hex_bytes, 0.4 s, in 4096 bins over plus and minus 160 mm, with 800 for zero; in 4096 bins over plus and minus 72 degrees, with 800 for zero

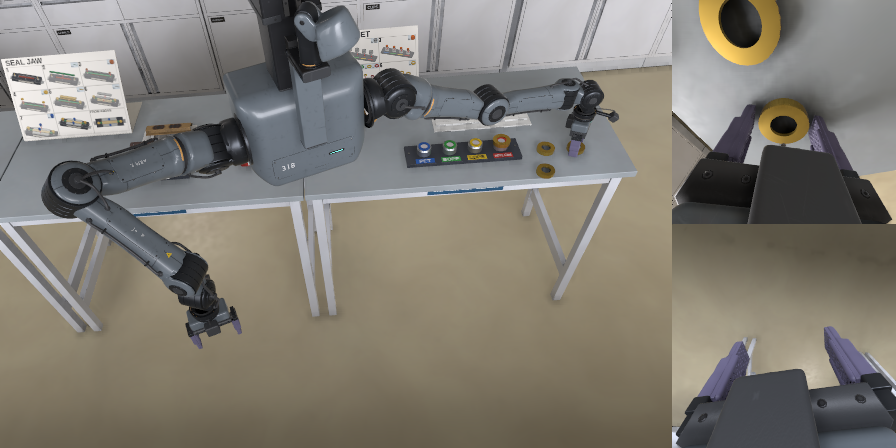R -385 1206 640, 0 100 0, -93 0 -37, 94. L 739 1251 1335, 8 100 -5, 49 1 87, 68. Base. Camera 1265, -5 77 64, 100 6 0

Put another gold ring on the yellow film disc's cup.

800800800800800800000800800800800800800761800800800
